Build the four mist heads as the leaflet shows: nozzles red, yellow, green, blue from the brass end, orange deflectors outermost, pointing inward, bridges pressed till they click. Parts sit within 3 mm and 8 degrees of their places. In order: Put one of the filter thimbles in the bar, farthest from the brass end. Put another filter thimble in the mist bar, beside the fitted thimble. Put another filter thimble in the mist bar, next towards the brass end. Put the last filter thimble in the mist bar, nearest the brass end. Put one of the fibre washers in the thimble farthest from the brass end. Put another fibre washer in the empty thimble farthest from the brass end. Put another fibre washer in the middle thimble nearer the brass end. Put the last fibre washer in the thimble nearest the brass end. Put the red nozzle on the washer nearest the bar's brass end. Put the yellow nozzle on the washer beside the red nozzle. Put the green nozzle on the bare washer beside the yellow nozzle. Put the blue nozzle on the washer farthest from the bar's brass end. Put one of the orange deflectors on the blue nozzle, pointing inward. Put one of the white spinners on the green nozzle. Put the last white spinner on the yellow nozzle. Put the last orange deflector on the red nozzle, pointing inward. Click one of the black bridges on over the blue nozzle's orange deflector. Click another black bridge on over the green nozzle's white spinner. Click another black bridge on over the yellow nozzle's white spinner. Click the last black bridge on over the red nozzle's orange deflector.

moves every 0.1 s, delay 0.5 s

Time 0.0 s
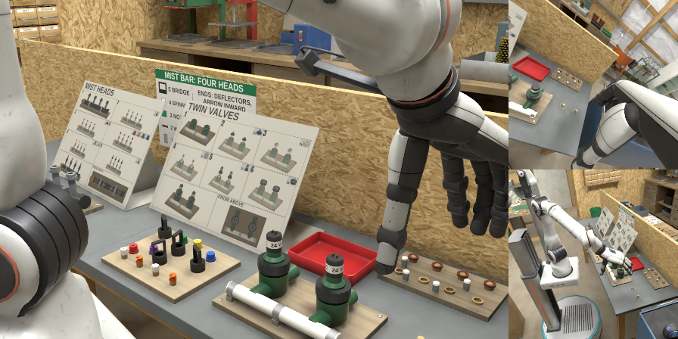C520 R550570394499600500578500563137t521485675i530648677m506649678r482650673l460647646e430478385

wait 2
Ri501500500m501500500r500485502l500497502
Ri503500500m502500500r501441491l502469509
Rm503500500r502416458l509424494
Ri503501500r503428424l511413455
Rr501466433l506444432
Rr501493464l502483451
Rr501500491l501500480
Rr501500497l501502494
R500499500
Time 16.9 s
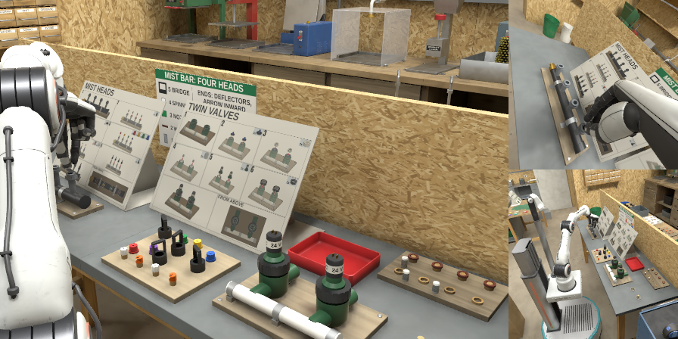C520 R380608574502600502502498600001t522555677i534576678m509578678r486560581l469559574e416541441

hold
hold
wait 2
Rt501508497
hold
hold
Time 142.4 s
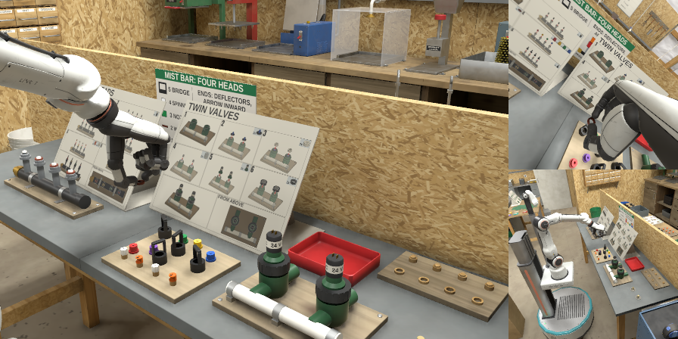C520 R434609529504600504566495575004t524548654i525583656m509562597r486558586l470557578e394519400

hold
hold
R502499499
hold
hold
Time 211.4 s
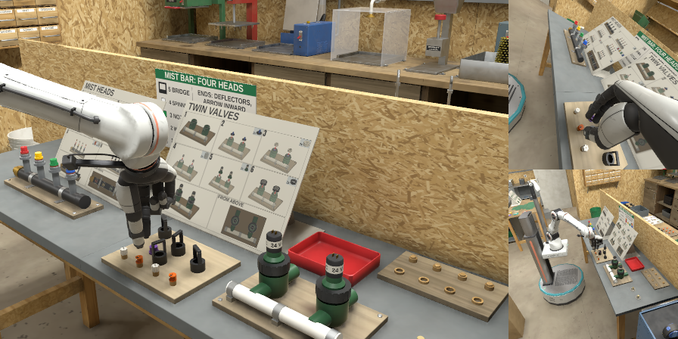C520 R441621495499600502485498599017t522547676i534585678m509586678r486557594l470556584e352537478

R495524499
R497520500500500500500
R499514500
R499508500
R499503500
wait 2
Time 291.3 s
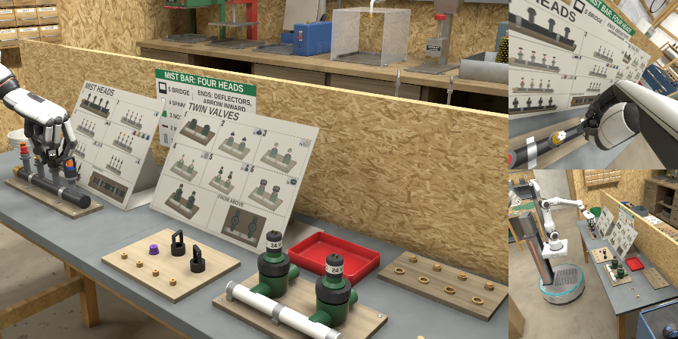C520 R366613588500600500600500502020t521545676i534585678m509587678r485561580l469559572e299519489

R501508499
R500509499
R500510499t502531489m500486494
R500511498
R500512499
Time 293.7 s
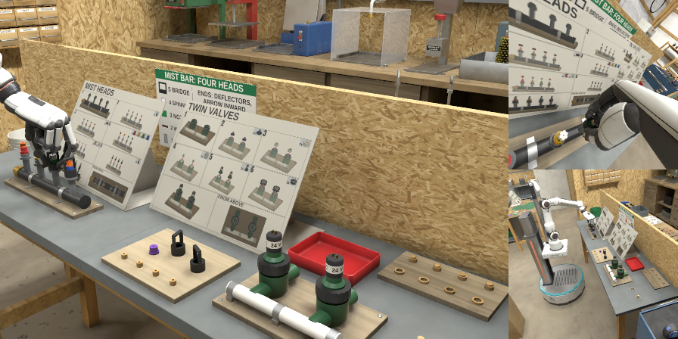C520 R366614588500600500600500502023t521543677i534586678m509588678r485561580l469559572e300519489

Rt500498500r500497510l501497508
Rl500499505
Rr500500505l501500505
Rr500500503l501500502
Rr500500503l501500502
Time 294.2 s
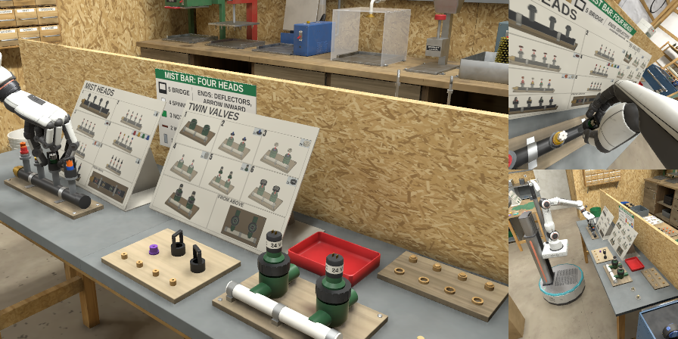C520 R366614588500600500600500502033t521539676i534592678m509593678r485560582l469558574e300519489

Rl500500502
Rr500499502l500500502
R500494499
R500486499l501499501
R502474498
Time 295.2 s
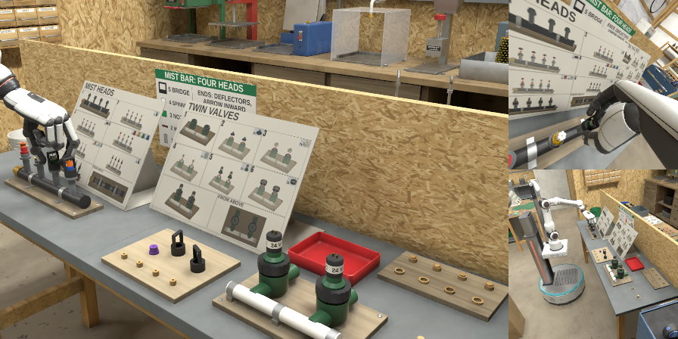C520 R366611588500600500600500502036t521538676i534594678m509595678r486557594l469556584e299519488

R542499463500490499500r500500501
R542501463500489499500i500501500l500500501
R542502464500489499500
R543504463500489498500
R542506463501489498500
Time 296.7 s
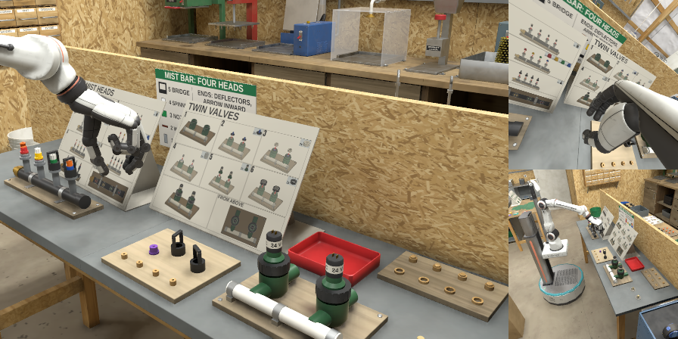C520 R424603537498600501587502549034t521539676i534594678m509594678r486557594l470555585e304519488

R536519469500493499500
R528519475500496499500
R519517482
R511513490
R504509496
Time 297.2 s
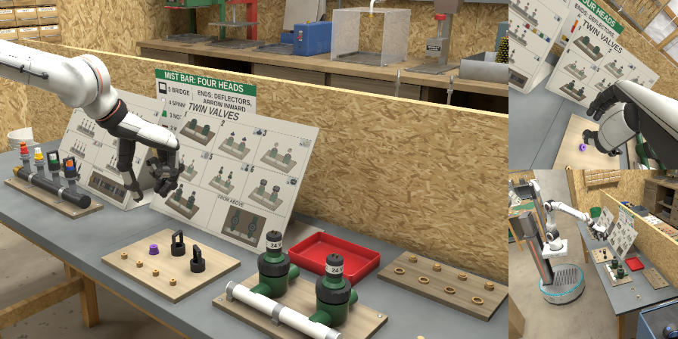C520 R446610518498600501575501566034t521539676i534594678m509594678r486557594l470555585e328524487

R500504499
hold
R499499500
hold
hold
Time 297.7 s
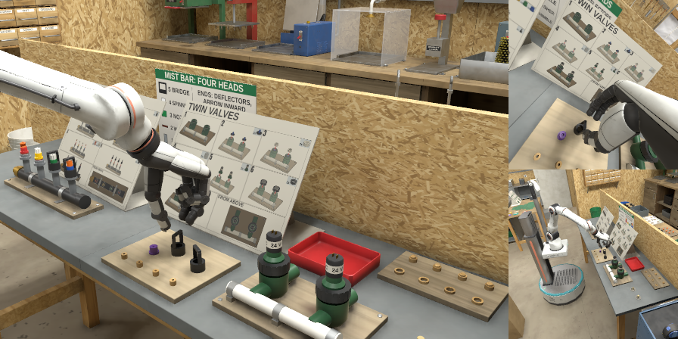C520 R458619508498600501572500570034t521539676i534594678m509594678r486557594l470555585e339529484

hold
hold
R498499501
hold
R498499501
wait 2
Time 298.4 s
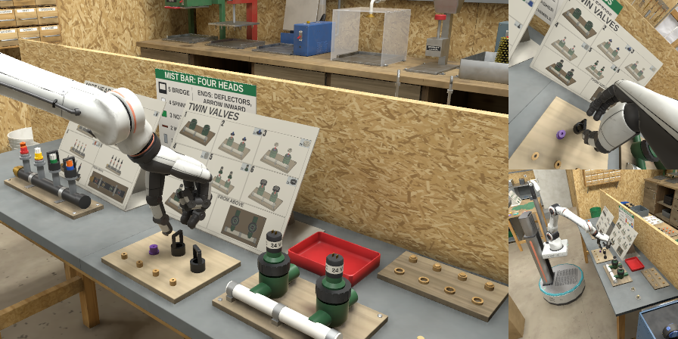C520 R458620507499600501572500569034t521539676i534594678m509594678r486557594l470555585e339529484

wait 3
R497511501
R496523502
R496527502
R498522501
R499516500
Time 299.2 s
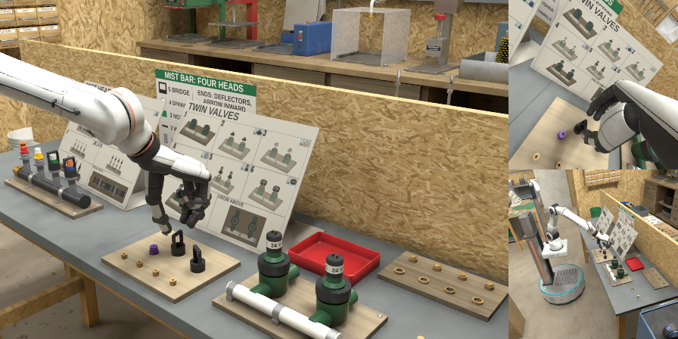C520 R458620508499600501572500569034t521539676i534594678m509594678r486557594l470555585e339529485

R499510500
hold
R499500500
hold
Rt500504500i500496500m500496500
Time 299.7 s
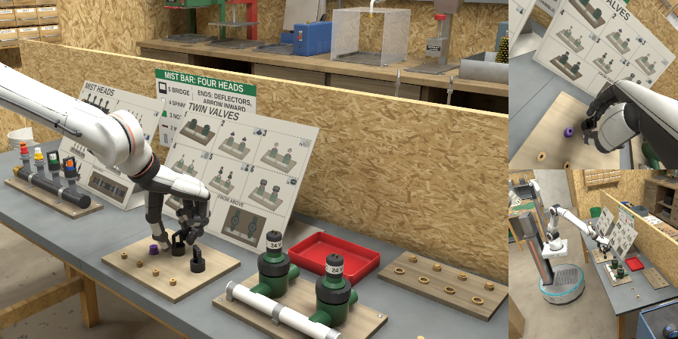C520 R457632508499600501572500569034t521539676i534594678m509594678r486557594l470555585e342530485

hold
Ri500496500m500496500
Rt500503500i500495500m500496500
Rt500503500m500495500
Rt500498500i500495500m500501500
Rt500505499i500498499m500498499
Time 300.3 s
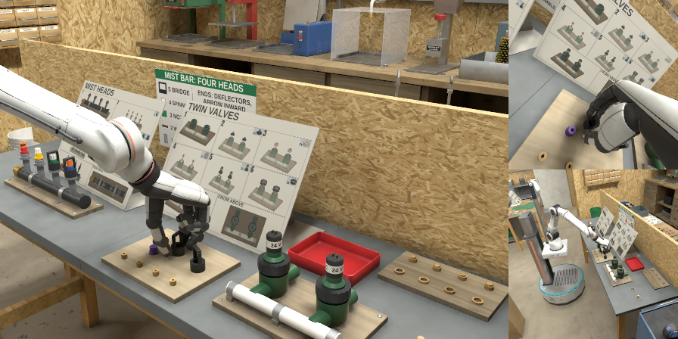C520 R457634509499600501572500569028t521542676i534591678m509591678r486557594l470555585e342530485

Rt502517495i499494498m499493497r500500497l500501497
Rt503528491i498489496m499487495r500500496l501500496
Rt502521494i498491497m499490496r500500496l501501496
Ri498490497m500490496r500500496l501501496
Rr500500496
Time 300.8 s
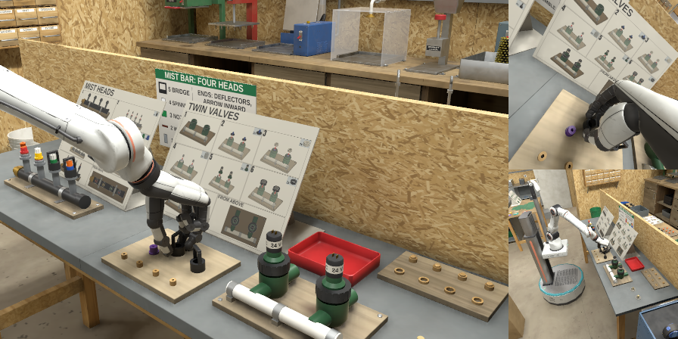C520 R457634509499600501572500569025t521542677i534586678m509589678r486557594l470555585e342530485

Rr500501496l501501497
Rr500501496l500501497
hold
R499496500r500501496l500501497
R499492500
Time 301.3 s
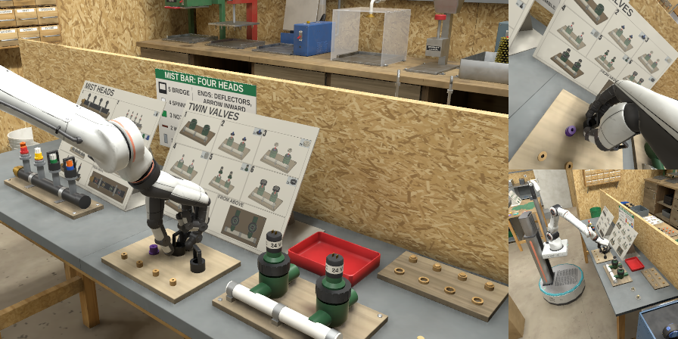C520 R457634509499600501572500569021t522546676i534587678m509588677r486557588l470557579e342530485

R497483502r500501497l500501497
R492473506r499501497
R484467512
R474467520500501500500t501521494i498489497m500489496r499502498
R468469526500502500500t502524492i498488496m499488495r500502499
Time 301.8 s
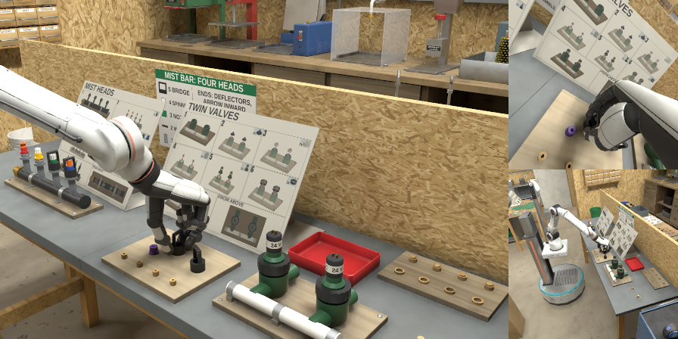C520 R457632508499600501572500569021t522546676i534587678m509588677r486559582l470559574e341530485

R464473530500502500500t502527491i498486495m499486494
R462477531500502501500t502528490m499485494
R460480533500502501500
R460482533500502501500m500486494
R461484533500502501500
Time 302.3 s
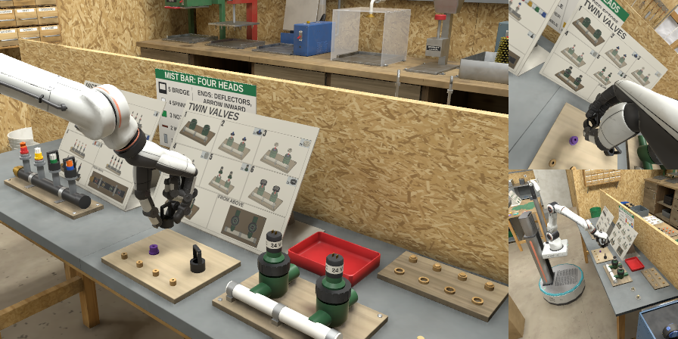C520 R447616517500600501573499568021t521546676i534587678m509588678r486560579l469559572e327524487

R460486533500502501500
R460487533500502500500
R460488533501502500500
R460489533501502501500
R460490533501502501500
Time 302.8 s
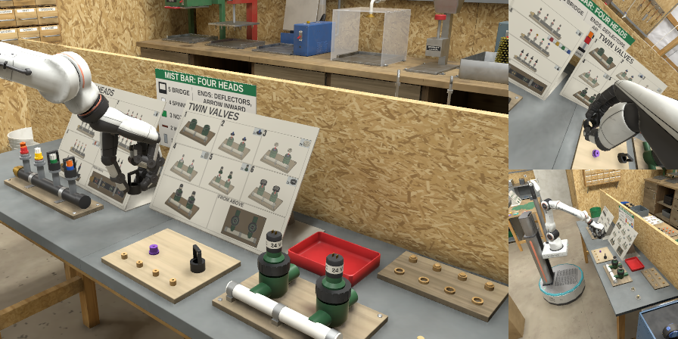C520 R426606535500600500576500565020t521546676i534586678m509588677r486561579l469559572e306519488

R460491533501502501500
R459492534500502501500
R460493533500502501500
R460493534501502501500
R459494534501502501500
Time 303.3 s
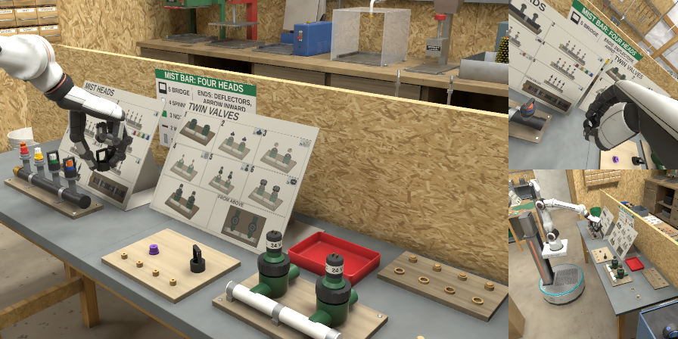C520 R405600554501600501579499561020t521546676i534586678m509588677r486561579l469559572e291519482

R459496533501502501500
R459497534501502501500
R460499534500502501500
R459500535500502501500
R460502533501502501500
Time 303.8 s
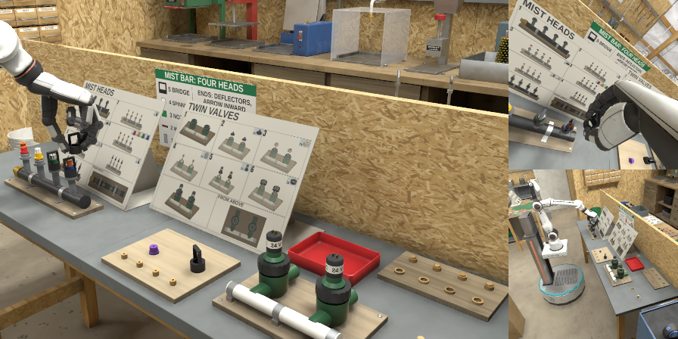C520 R383596572502600500582498557020t521546676i534586678m509588677r486561579l469559572e287520474

R463504530
R469507525
R478509518
R487509511
R494507505500500502500
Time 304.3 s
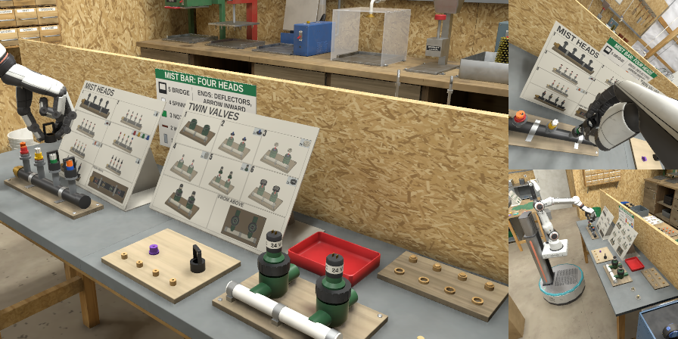C520 R361596592503600500585497553020t521546676i534586678m509588678r486561579l469559572e294520475

R498504501
R500502499
hold
hold
hold
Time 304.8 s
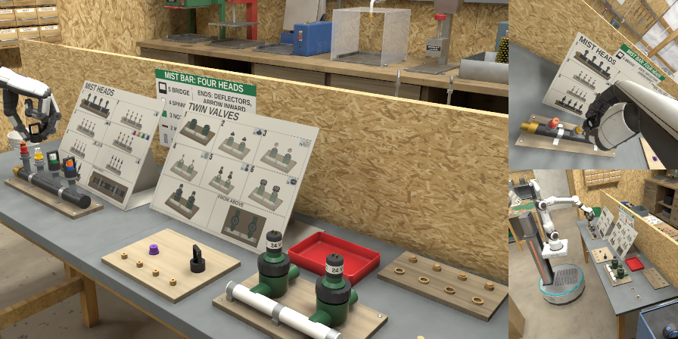C520 R350600601502600500585498553020t521546676i534586678m509588677r486561579l469559572e297519480

hold
hold
R502499498t504528490i497486495
hold
hold
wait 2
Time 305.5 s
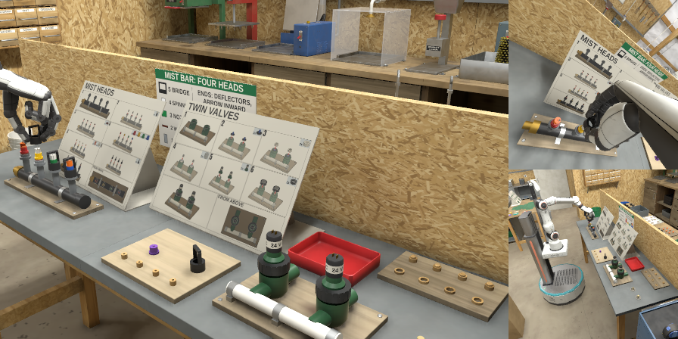C520 R350601601501600500585499553020t521546676i534586678m509588677r486561579l469559572e297519480

R500500499
hold
hold
hold
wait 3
R500505500
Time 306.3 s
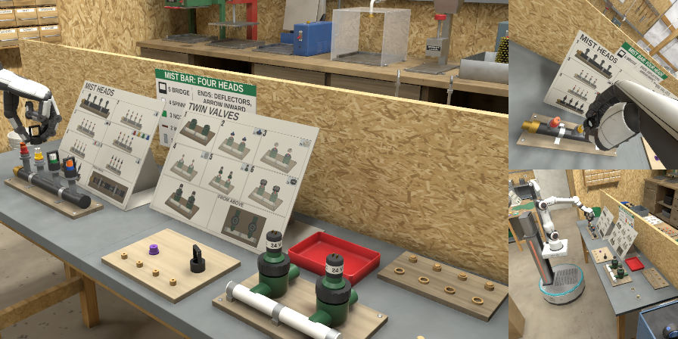C520 R350601601501600500585499553020t522546676i534586678m509588677r486561579l469559572e297519480

R500512500
R501515499
R501514499500501500500
R500513499500502500500
R500511499
R500508499
R500506499t502528491
R500505499
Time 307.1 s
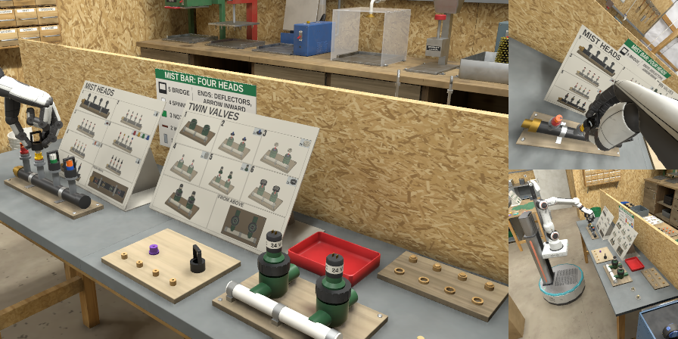C520 R351607601501600500585499552020t522546676i534586678m509588677r486561579l469559572e297519482

R500504499
R501504499
R501504499
hold
R500500499
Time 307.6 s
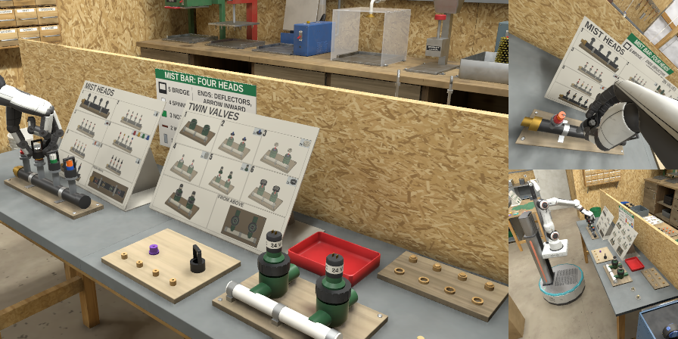C520 R351611601501600500586499551020t521546676i534586678m509588677r486561579l469559572e298519483

hold
R500500499
hold
R500503499
R500507499
R500508499
R500509499
R500511499
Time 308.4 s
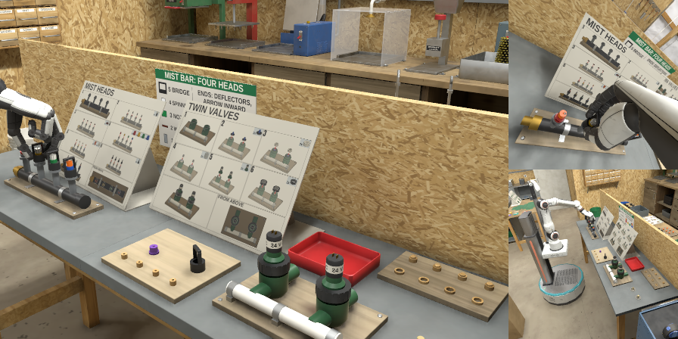C520 R351613601501600500586499551020t521546676i534586678m509588677r486561579l469559572e298519484

R501512499
R501512499
Rt503529489i498487496
R500512499
R500511499
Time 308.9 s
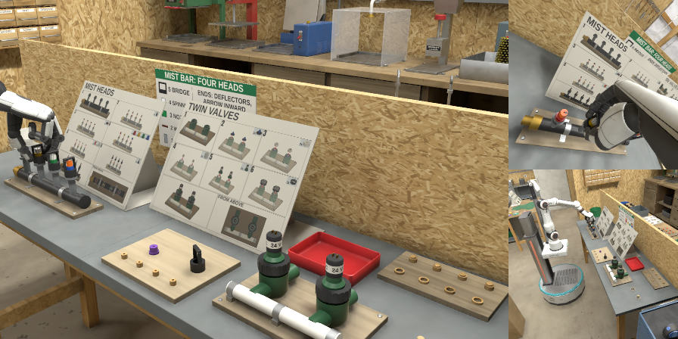C520 R351615601501600501586498551020t521545676i534586677m509587677r486561579l469559572e298519484

R500508499
R500504499
R500500499
R500497499
R500496499
R500496499
hold
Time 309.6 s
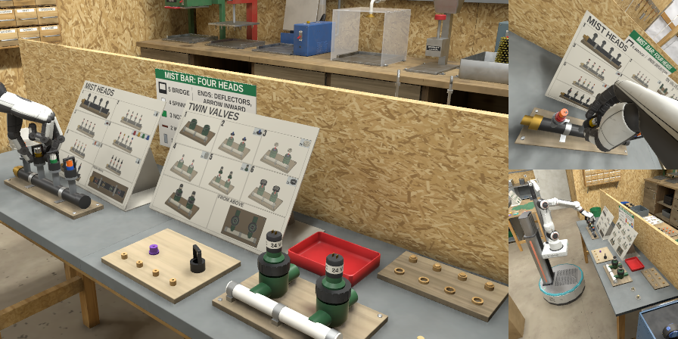C520 R351615601501600501586498551020t521545676i534585677m509587676r486561579l469559572e298519484

R500496499
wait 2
Rt501515496i498493498m500493498
Rt500501500i500499500m500499500
Rt500499500i500501500m500501500
Rt500499500i500502500m500502500
Rt500499499i500502499m500502499
Rt500498499i500503499m500502499
Rt500496500i500506500m500505500r500500504l501498503
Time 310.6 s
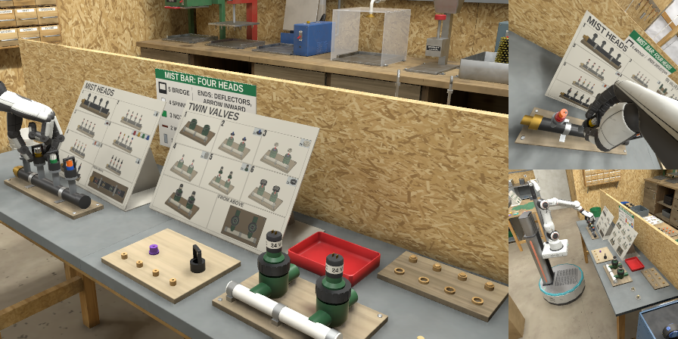C520 R351615601501600500586499551021t521544676i534586678m509587677r486561579l469559572e298519484

Rr500498505l501496505
Rm500503501r500497510l501497508
Rl500499504
Rr500500505l500500503
Rr500500503l501500502
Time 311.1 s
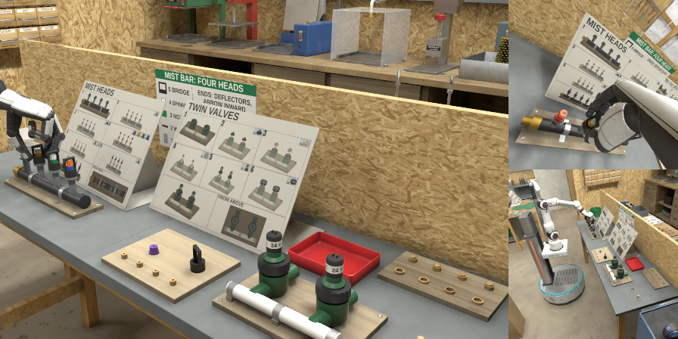C520 R351614601501600500586499552028t521541676i534589677m509591677r486561579l469559572e298519484

Rr500500503l501499504
R500495499l501500502
R500486499r500499502l500500503
R503474497
R507462494
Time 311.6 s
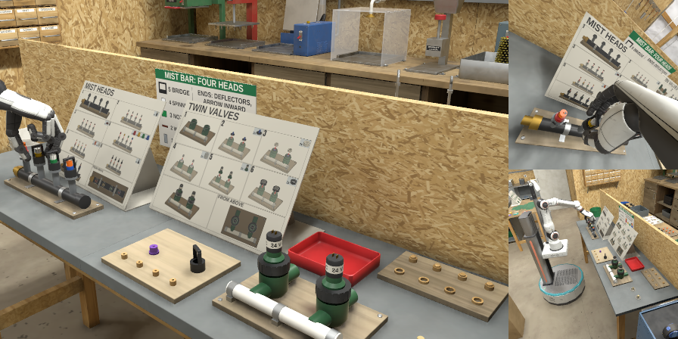C520 R351614601501600500586499551035t521538676i534594678m509595678r486558590l469556580e298519484

R516463485500501500500t501502500i499500500m500499500
R529476473500503500500t501505499i499498500m500497499r500501498l501500498
R539489465500505501500t500501500i499500500m500499500r499500500l501500500
R541495462499507501500m500501500r500500501
R542498461499509500500l500500501
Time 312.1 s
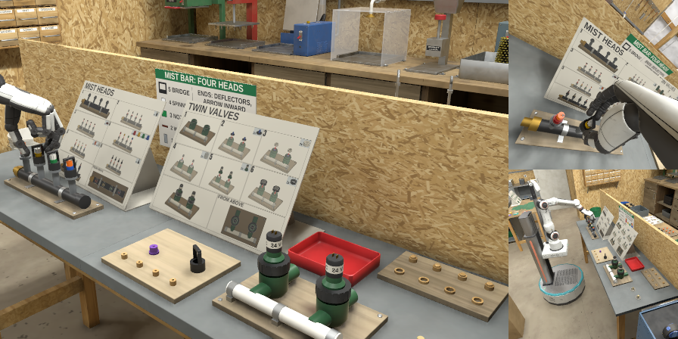C520 R351606600501600500586499551035t521538676i534594678m509595678r486557593l469555584e297519480

R542500462500510499500m500501500
R541502463499510499500i501500500
R542502462499511499500
R542502462499511499500
R541503462499511499500
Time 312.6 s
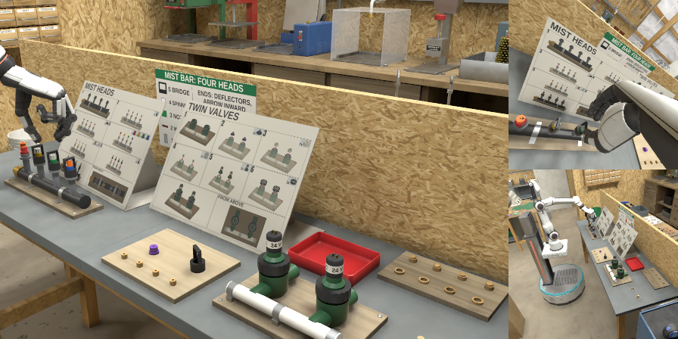C520 R369597584499600501590500544033t521540676i533594678m509594678r486557594l470555584e291520474

R541504463499511498500t500499500
R541505463499511498500
R542505462499511499500
R541506463499511499500
R541507463499511499500
